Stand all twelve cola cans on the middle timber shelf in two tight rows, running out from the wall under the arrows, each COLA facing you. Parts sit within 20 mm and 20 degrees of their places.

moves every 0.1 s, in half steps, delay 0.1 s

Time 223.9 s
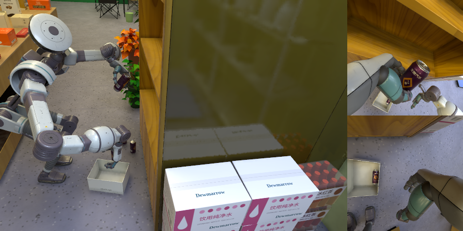C534 R406790544423559524536572441075t521510653i530605655m506606655e362698468 L422684622504558418422451461050t521478653i530407655m506407654e378689757

R487578542471528498500 L522398585514490465500e458438546
R484574545467528496500 L521396578512488464500e461448538
R484572545466526494500 L523394573510486464500e464452532
R483570548467524491500 L525392568508486465500e468456526
R480568551466524489500 L527390562506484466500e474458521
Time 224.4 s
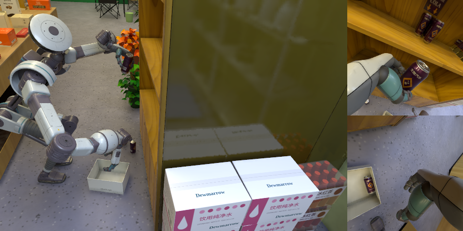C534 R403810555431567526520552417075t521510653i530605655m506606655e371711479 L429658643531561427416481449050t521478653i530408655m506407654e368674769

R478566552465524488500 L531392556503480468500e485464511
R476566553465522486500 L539396546499476470500e502468499
R474566552465520483500 L554408534496472473500e521470483
R472570553467518482500 L565428520493468477500e540474468
R468574555468518480500 L582454505491466482500e559486452
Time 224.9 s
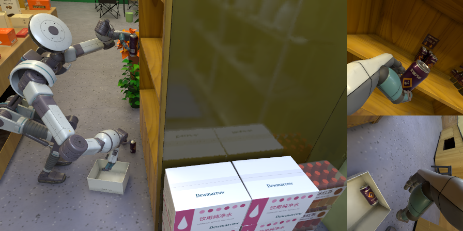C534 R398828568444581516506523403075t521510653i530605655m506606655e379725494 L441632656559550436426503433050t521478653i530408655m506407654e366665770

R468576555469516477500e531548580 L596474492489466485500e569492439
R465582552470514474500e528544584 L608496485489468490500e572500433
R469584548474512473500 L610508481490470494500e568502433
R466588540478510477500 L608518485492476497500e558510440
R473584532482508480500 L599518489493482499500e545510450
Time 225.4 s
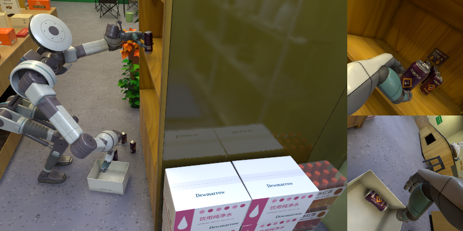C534 R391849580464593501494498400075t521510653i530605655m506606655e384739515 L467628654578539452447502415050t521478653i530408655m506407654e382663756

R480574523488506484500 L585514497e528510467
R485560516492504488500 L568508503497494499500e518506478
R492542506 L547504506e508502489
R495530503 L530504503e506504493
R500514500 L514500502
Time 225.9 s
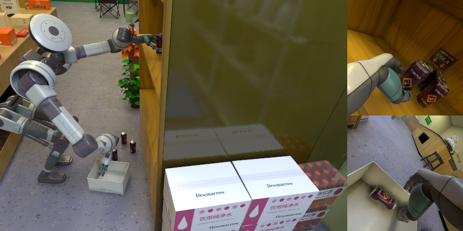C534 R387865584473596494490491401075t521510653i530605655m506606655e381750528 L485630655582537456453500412050t521478653i530408655m506407654e389664748

hold
hold
hold
L500500500
hold
hold
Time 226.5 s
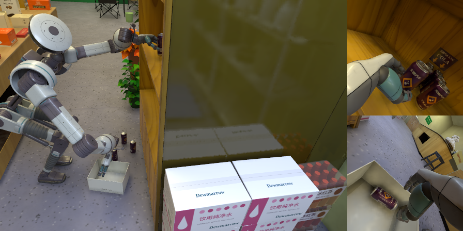C534 R387866585473596494490491401075t521510653i530605655m506606655e380751529 L486630655582537456453500412050t521478653i530408655m506407654e389664748

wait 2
R498516501497500493500 L510504498501498502500
R496534502494498487500 L522508494502496504500
R491558504489498481500 L541514489501496506500
R492570502486498476500 L554514488501496506500e524496467
R492576502487498477500 L562514486e522494467
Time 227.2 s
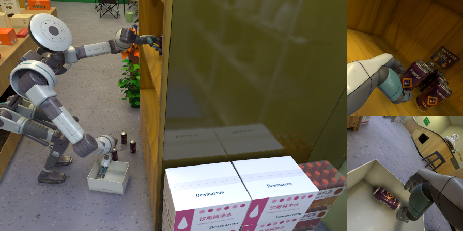C534 R387873585480598490490488401075t521510653i530605655m506606655e379754533 L491632654582539458454500411050t521478653i530408655m506407654e391665745

R496572500492498484500 L560510487501498502500
R496564497 L551506487
R496554495 L540506490
R498542496 L528508493
R499530503 L516508497
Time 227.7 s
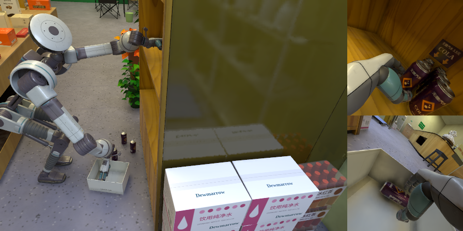C534 R387891584491598483489482402074t521510653i530605655m506605655e373764547 L506635651581542459456499410050t521478653i530408655m506407654e397665736

R502516508 L505508497
R502510514 L500506500
R501508522
R503504525
R503504530m501497500
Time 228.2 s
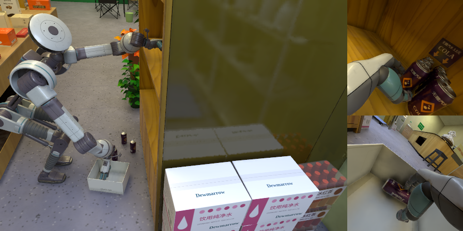C534 R387893587491598482489481402077t521510653i530607655m505608654e372765551 L507636651582541459456499410050t522478653i530408655m506407654e397666736

R503504530i500497500
R503504530m500496500
R503506530i501495500m500499500
R504506531
R503508530i501495500m500501500
